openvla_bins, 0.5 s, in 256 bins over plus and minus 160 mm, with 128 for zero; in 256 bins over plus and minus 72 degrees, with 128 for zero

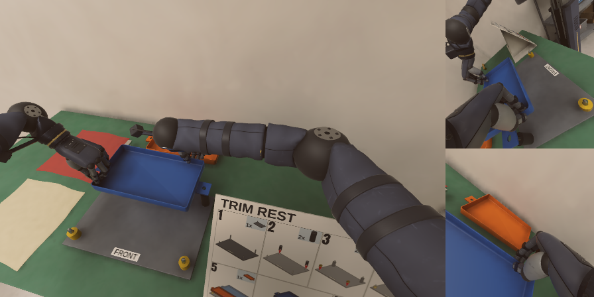R -109 30 668, 0 71 71, 23 -69 69, 0, tips 15 38 124, 21 51 125, 5 51 125, -12 51 122, -28 49 109. L -374 89 608, 0 71 71, -97 -16 16, 0, tips 16 -38 124, 22 -51 126, 4 -52 125, -13 -51 121, -27 -49 109. Base. Head 3 45. Camera 616, 0 -71 -71

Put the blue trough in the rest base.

128 136 136 128 128 128 0 128 128 128 128 128 128 128 128 128 128 128 128 128 128 128 129 136 136 128 128 128 1 128 128 128 128 128 128 128 128 128 128 128 128 128 128 128 128 128 128 128 128
